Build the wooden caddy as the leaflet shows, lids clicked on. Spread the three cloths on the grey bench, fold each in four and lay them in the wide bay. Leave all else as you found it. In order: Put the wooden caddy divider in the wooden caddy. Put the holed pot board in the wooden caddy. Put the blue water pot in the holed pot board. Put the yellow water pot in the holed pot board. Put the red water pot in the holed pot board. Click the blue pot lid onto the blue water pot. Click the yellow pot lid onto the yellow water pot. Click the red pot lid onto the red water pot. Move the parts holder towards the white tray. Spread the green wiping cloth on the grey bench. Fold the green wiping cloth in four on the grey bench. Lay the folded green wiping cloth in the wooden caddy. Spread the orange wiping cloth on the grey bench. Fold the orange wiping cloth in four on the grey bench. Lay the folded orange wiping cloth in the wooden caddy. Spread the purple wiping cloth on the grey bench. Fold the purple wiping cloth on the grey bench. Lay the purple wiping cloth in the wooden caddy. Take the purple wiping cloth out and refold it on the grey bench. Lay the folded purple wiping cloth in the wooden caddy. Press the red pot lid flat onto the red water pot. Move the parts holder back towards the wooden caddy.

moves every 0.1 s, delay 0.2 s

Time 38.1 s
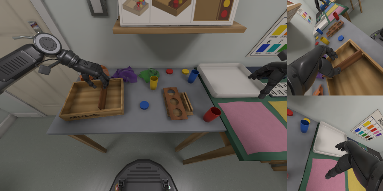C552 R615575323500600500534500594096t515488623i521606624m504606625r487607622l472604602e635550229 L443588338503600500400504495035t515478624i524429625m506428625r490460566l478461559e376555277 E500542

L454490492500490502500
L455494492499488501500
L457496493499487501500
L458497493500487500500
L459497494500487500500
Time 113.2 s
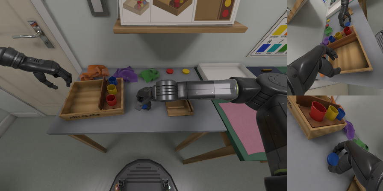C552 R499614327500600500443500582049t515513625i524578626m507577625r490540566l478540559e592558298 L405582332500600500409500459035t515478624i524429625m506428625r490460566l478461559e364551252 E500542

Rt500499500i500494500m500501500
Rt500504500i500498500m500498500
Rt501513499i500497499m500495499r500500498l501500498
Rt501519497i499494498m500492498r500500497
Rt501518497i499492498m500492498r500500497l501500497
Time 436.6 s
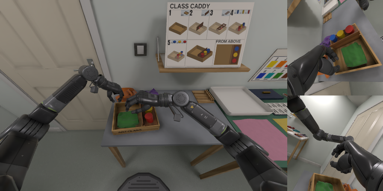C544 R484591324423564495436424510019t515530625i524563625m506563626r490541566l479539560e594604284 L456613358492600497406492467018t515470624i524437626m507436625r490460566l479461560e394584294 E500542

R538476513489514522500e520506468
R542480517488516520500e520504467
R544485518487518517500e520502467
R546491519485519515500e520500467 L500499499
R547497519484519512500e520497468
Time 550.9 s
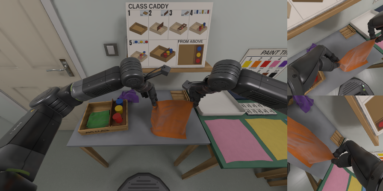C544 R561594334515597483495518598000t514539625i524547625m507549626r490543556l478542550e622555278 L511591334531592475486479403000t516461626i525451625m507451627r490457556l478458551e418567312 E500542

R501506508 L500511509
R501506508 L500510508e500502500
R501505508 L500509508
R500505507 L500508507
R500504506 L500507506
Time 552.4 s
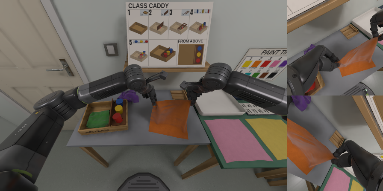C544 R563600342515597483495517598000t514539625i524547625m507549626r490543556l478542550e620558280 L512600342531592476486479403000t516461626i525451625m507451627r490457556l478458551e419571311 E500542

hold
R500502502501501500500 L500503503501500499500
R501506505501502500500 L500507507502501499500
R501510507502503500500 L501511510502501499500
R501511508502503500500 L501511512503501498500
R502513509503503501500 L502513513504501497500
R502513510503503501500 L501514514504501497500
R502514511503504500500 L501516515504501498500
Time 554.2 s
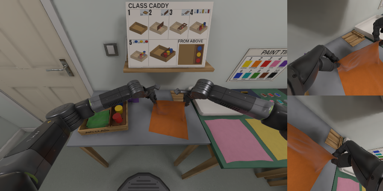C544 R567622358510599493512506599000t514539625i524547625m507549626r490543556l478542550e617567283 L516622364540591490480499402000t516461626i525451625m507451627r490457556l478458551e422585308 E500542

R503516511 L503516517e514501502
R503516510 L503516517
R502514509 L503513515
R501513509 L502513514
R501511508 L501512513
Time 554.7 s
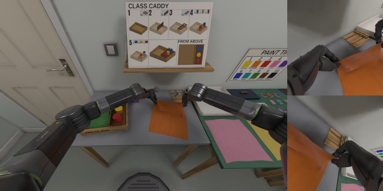C544 R569632365510599495515504599000t514539625i524547625m507549626r490543556l478542550e614572285 L519632375542591494479503402000t516461626i525451625m507451627r490457556l478458551e428587308 E500542

R501510507 L501510511
R502508505 L501508509
R500504503 L501504505
hold
hold
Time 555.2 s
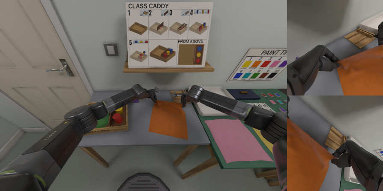C544 R570638369510599495515504599000t514539625i524547625m507549626r490543556l478542550e611574287 L520638381542591494479503402000t516461626i525451625m507451627r490457556l478458551e435588308 E500542

hold
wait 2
R500501501 L500501501
R501504503 L500503503
R501507505 L500506505
R502509506 L500508507
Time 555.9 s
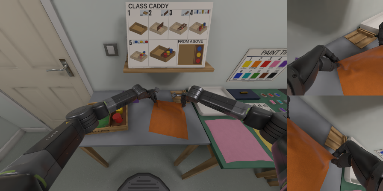C544 R570639370510599495515504599000t514539625i524547625m507549626r490543556l478542550e611575287 L520640382542591494479503402000t516461626i525451625m507451627r490457556l478458551e436589308 E500542

R502509507 L500509508
R502509507 L501508508
R501507506 L500506506
R501504503 L500504504
R500501501
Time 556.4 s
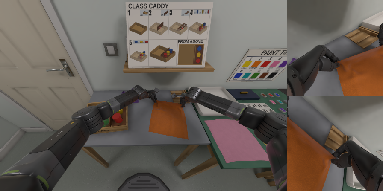C544 R571644374510599495515504599000t514539625i524547625m507549626r490543556l478542550e608577289 L521644386542591494479503402000t516461626i525451625m507451627r490457556l478458551e442589308 E500542

hold
L499499499
hold
hold
hold
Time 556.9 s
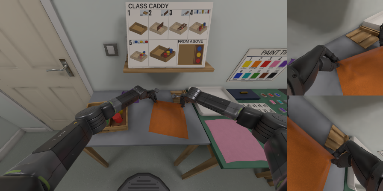C544 R572646375510599495515504599000t514539625i524547625m507549626r490543556l478542550e607578289 L521646388542591494479503402000t516461626i525451625m507451627r490457556l478458551e444589308 E500542

hold
Rt502508497i499500500m499500498r500499502l500499501 Lt500492496i499500499m499501497r500501502l500501501
Rt501496499i501511501m500510499r500499504l501499503 Lt500504499i500490501m500490499r500501504l500501503
Rt501488499i499514500m500517500r501497507l501498507 Lt499512499i499488500m500484499r500503507l501503506
Rt501486500i501517500m500516501r500498507l501499505 Lt499514500i499483500m500483500r500502507l501502507
Rt500491500i499512500r500499505 Lt500509500i499489500m500491500
Rm500503500l500500502 Ll500500502
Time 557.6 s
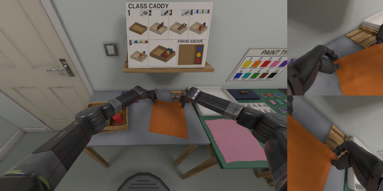C544 R572646375510599495515504599013t515532624i524558625m507562625r490540562l479540556e607578289 L521646388542591494479503402013t515468625i524441625m507439625r490460562l479461556e444589308 E500542

Rr500500502 Li500499500r500500501
Rl500500502
hold
hold
hold
Rl500499500
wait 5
R504497499 L496496499
R509496500e504494498 L492493499
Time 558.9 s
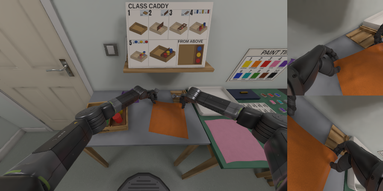C544 R572646375510599495515504599027t515526624i523568625m507568625r490540566l478539559e607578289 L521646388542591494479503402026t515474624i524433625m507433625r490460565l479461559e444589308 E500542

R514494500 L489490500
R515492499 L488489499
R513489495501500501500 L488487496500500502500
R509485490501500502500 L489484492501501504500
R508483487501500503500 L491482490501501505500e483489504
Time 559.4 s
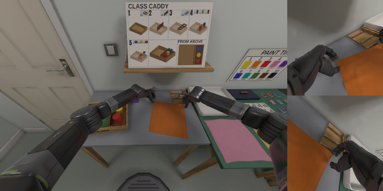C544 R578644375510599495515504599027t515526624i523568625m507568625r490540566l478539559e610576288 L517643388542591494479503402026t515474624i524433625m507433625r490460565l479461559e440589308 E500542

R508481485501501504500 L490482488501501506500
R505484482501501504500 L491485485501501507500
R502487479501500504500 L493489481501501507500
R499492477501500504500 L494492479501501507500
R498493476501500504500 L495494477500501507500
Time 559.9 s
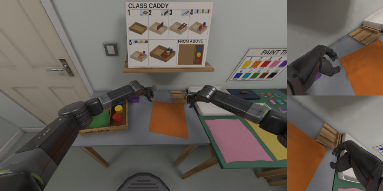C544 R581636369504600497516502599027t515526624i523568625m507568625r490540566l478539559e617572280 L512635383533594495477503403026t515474624i524433625m507433625r490460565l479461559e431584310 E500542

R497494475501500504500 L496495476500502507500
R497494475501500504500 L495495477501502507500
R497494477501501503500 L495495478501501506500
R497494478501501503500 L496496479500501506500
R497495480501500503500 L497497481500501506500
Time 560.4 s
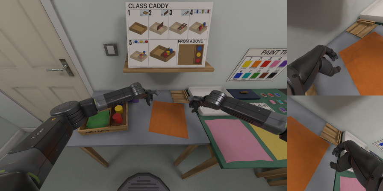C544 R580633356497600500515501599027t515526624i523568625m507568625r490540566l478539559e624570270 L509632371520598497475502403026t515474624i524433625m507433625r490460565l479461559e424583309 E500542

R498496482501500503500 L497496483501501506500
R498495484 L497496484501501505500e497494501
R498496486500500502500 L497497487500500503500
R498497491 L497498492500500502500
hold
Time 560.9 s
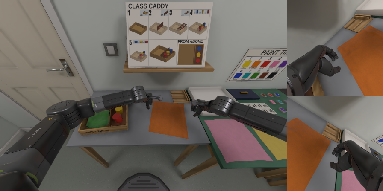C544 R579631347493600502516500599027t515526624i523568625m507568625r490540566l478539559e628568262 L507631362510599498473501404026t515474624i524433625m507433625r490460565l479461559e422581309 E500542

hold
hold
hold
hold
hold
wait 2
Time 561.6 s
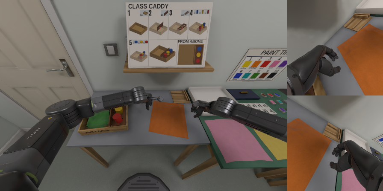C544 R579631346491600501516500599027t515526624i523568625m507568625r490540566l478539559e629567261 L507631361509600498474500404026t515474624i524433625m507433625r490460565l479461559e422581309 E500542

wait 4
R495501501 L503502498
R490504502 L506505497
R487508503501499499500e495504511 L509509497500499501500
R485511504 L510511497501499502500
R485512505501499498500 L511513496
R486514503 L510514496501499501500
R489514502 L508515497501499501500
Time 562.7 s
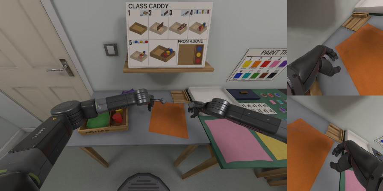C544 R575634347492600502515499599027t515526624i523568625m507568625r490540566l478539559e627569265 L511634360507600498474500403026t515474624i524433625m507433625r490460565l479461559e426583310 E500542

R490515501500500499500 L507515498
R492515500 L505515498
R494516499500499499500 L504515498
R496513500 L502512499
R497509500 L501509499
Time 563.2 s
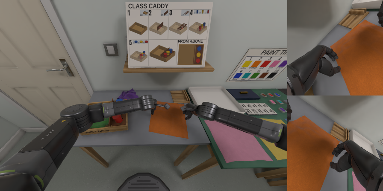C544 R569642349494600502515499599027t515526624i523568625m507568625r490540566l478539559e623574270 L515642359506600499475501403026t515474624i524433625m507433625r490460565l479461559e431587309 E500542

R499504499 L499504499e503499501
hold
hold
L499500499500500501500
hold
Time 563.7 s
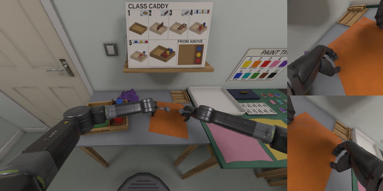C544 R568647349494600502514499599027t515526624i523568625m507568625r490540566l478539559e622576270 L516647359506600500475501403026t515474624i524433625m507433625r490460565l479461559e432588308 E500542

L499499499500500500500
hold
R499501500 L499501499
R499503500 L500503499
R498504499 L500504499
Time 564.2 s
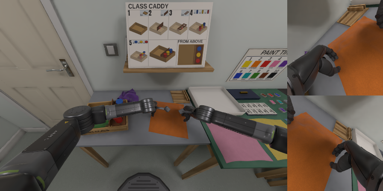C544 R568647349494600502514499599027t515526624i523568625m507568625r490540566l478539559e622576270 L516647359505600499475501403026t515474624i524433625m507433625r490460565l479461559e432588308 E500542

R499504499 L500504499
R499505499 L499504499
R499505499 L499504499
hold
Rm499500500 L499503500
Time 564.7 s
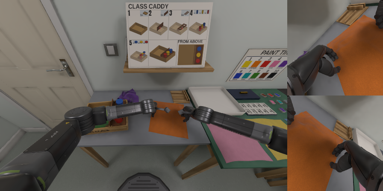C544 R568649349495600502514499599027t515526624i523568625m507567625r490540566l478539559e622578271 L516649359505600499475501403026t515474624i524433625m507433625r490460565l479461559e433589308 E500542

R500503499
L499502500m499499500
Rt501502500i500498500m500499500
Rt501506499i500496499m500497499r500500498l501501498
R500502499t501509498i500496499m500496499r500500497
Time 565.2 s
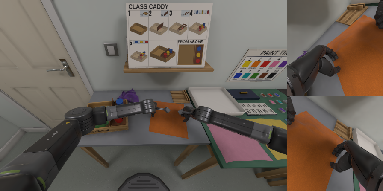C544 R568649350494600502514499599026t514526624i523568625m506567625r490540566l478539559e622578271 L516649360505600499475501403026t515474624i524433625m507433625r490460565l479461559e434590308 E500542

Rt501506499r500500497l501501497
Rt500501500m500499500r500500497 Lm500499501
Rt500498501m500501501r500500497l500500498
R499501499t500497501i500501501l500500498 Lm501500501
Rr500501499l500500499 Lm501499501
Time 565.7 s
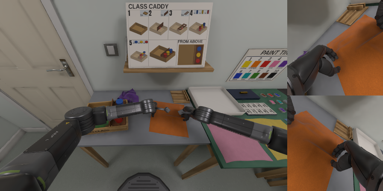C544 R568649349494600502514499599015t515533623i523563624m506563624r490540563l479540556e622578271 L516649360505600499475501403026t515474624i524433625m506433625r490460565l479461559e433590308 E500542

Rt500497501r500501500l500500501
Rr500501501 L499502499
Rt500497501r500500502l500500502
R500502499r500500502
Rr500500502l501499502 L499502499499500500500
R500503499 Lt499499500
L499502499499500500500
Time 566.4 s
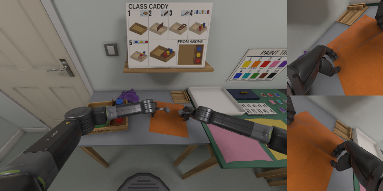C544 R568649350494600502514499599017t515532623i523564625m506563624r490541563l478540557e622578271 L516649360505600499475501403026t515474624i524433625m507433625r490460565l479461559e433590308 E500542

Rr500500501
Rt500497501 Lm500498501
R499502498l500500501
hold
Lt500501500
hold
Lm500497501
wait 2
Rt500501500i500498499m500499500 Lt500495500i500505500m500504500
R500503499t500505499i500496499m500497500r500500497l500501498
Rt500506498i500496499m500496499l501500497 Lt500495500i500506500m500504500
R500502499t500506498r500500497l501500497 Lt500496500i500506500m500504500
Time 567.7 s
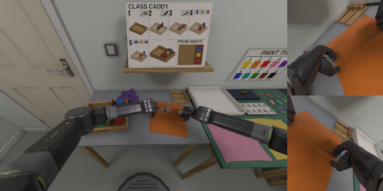C544 R568649349494600502514499599016t515532623i523563625m506563624r490541565l479539559e622578271 L516649360505600499475500403024t515473624i524434626m506434625r490460565l479461559e433589308 E500542

Rt500504499i500498500m500498500r500500497l501501498 Lt500496500i500506500m500504501
R499502499l500500498 Lt500496500i500506500m500504501
Rr500500497l500500498 Lt500495500i500506500m500504500
Rt500501500i500499500m500499500l500500498 L499502499t500495500i500506500m500505500
Rt500502500i500499500r500501497l500501498 Lt500495500i500507499m500505500
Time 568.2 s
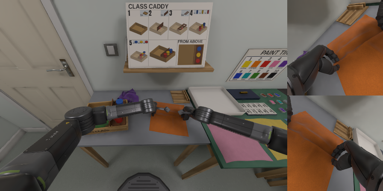C544 R568650350494600502514498599005t515539622i523559624m506559623r490541560l479540555e622578271 L516649360505600498475500403008t515466624i524444626m506442625r490460565l479461559e433589308 E500542

Ri500499500 Lt500495500i500506498m500504500
R500503498i500499500m500499500l500501499 Lt500494499m500505500
Rt500501500i500499500r499501499l500501499 Lt500498499m500505500
Ri500499500 L499502499m500506500
Rt500501500m500499501r499501499 Lt501493498i498501500m499502499
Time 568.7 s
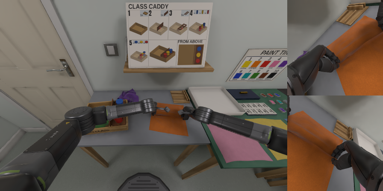C544 R568650350494600502514498599002t516541622i523557624m506557623r491541557l479541552e622578271 L516649360505600498475500403000t515462625i525450625m507447625r490460565l479461559e433589308 E500542

Rt500502500i500499500r500501499 Lt501487497i498503499m499502498r500499498l500499498
Rm500499500 Lt502484495i498505498m499503497r500500497l501500497
Rm500499500 Lr500500497l501499497
R500502499t500502499i500498500m500498500 Lr500500497l501499497
Lr500500497
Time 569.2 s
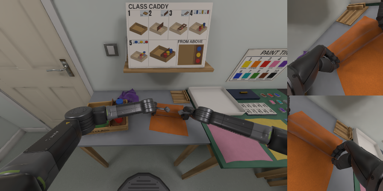C544 R568650350494600503514498599000t516541622i523556624m506556623r490542556l478541551e622578271 L516649360505600498475500403000t514462625i524450626m506449625r490460564l478461558e434589308 E500542

Lr500500497l500500498
R499503498t500503499 Lr500499497l500500498
Ll500500498
Lr500499498l500499498
hold
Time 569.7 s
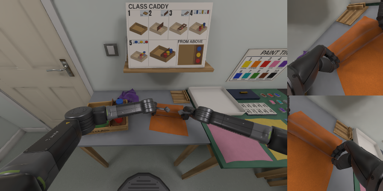C544 R568650350494600502514498599000t516541622i523555624m506555623r490543556l478541551e622578271 L516649360505600498475500403000t515462625i524450626m506449625r490460559l479460553e434589308 E500542

Lr499499498
Ll500499499
Lr500499499
Lr500499499
L499502500
hold
Lr500499500
L499502499
hold
R500502498t501506498i499498499m500498499 Lt502484495m500506498
Ri499497499 Li498507497m500506497
L499501499
R500501499
L499500499
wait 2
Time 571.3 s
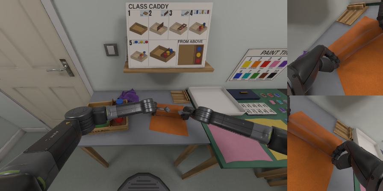C544 R568650349494600502514499599000t516541622i523555624m506555623r490543556l478541551e622578271 L516649360505600498475500403000t515461625i525450625m507449625r490457556l478458551e434589308 E500542

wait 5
R500499499 L499498500
R500496499 L499496500
R500492499 L499492499
R499489499 L499489499500500500500
R499487498m500498500 L499488499
R499487498 L499488499
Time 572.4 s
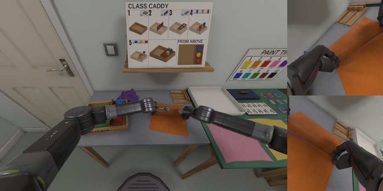C544 R568648349494600502514499599000t516542622i523555624m506555623r490543556l478541551e622577270 L516647359505600498475499403000t515461625i525450625m507448625r490457556l478458551e433589308 E500542

R499488499 L499488499
R499488500t500506498m500498499 L499489500
R500490500 L499491500
R500492499 L499493499
L499496499
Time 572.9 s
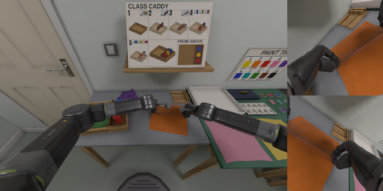C544 R568642349494600502514499599000t516542622i523555624m506554623r490543556l478541551e623575270 L516642359505600498475499403000t515461625i525450625m507448625r490457556l478458551e432587309 E500542

hold
hold
R499499500
hold
hold
hold
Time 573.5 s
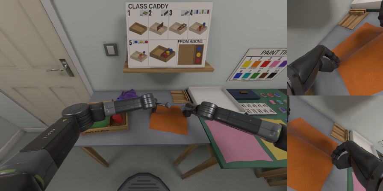C544 R568641349494600502514499599000t516542622i523555624m506554623r490543556l478541551e623575270 L516641359505600498475499403000t515461625i525450625m507448625r490457556l478458551e432586309 E500542

R499495499 L499495499
R499491499501500499500 L499491499501500500500
R498487499 L498487499
R498486499501500500500 L498486498502499500500
R498484500502500500500 L498485499502499499500
R498484500 L498484498502500499500
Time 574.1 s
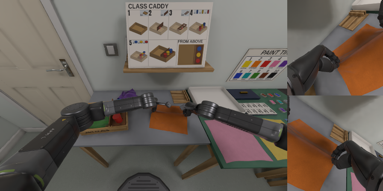C544 R568639349495600503514498599000t516542622i523555624m506554623r490543556l478541551e623574270 L516639359505600499475500403000t515461625i525450625m507448625r490457556l478458551e432585310 E500542

R498482500502499499500 L497483499502500500500e496491503
R498481499 L497482498503499500500e496490503
R498481501502499500500 L496482498503498499500
R496481502503498500500 L496481497503498499500
R495481503503497499500 L495481497503497499500
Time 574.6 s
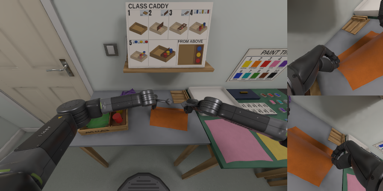C544 R568631349496600505513495599000t516542622i523555624m506554623r490543556l478541551e624571269 L515631359506600502476504403000t515461625i525450625m507448625r490457556l478458551e430581311 E500542

R495480504504496499500 L494481497503496500500
R495480504504496500500 L494481497504496500500
R494481503504496500500 L494481497504496499500
R493483504504496500500 L492483497504496499500
R491485506504495500500e499494504 L490485497504495500500
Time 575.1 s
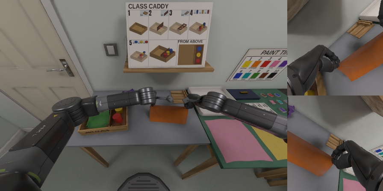C544 R566621352496599511508489599000t516542622i523555624m506554623r490543556l478541551e625569269 L513621358507599509482510402000t515461625i525450625m507448625r490457556l478458551e427579311 E500542

R489489508504494500500 L489489496503495500500
R487491508504494500500 L488491496504494499500e494496500
R487493508504494500500 L487493497504494500500
R487492507504494500500 L487493497504494500500
R489493507503494500500 L488494496503495500500
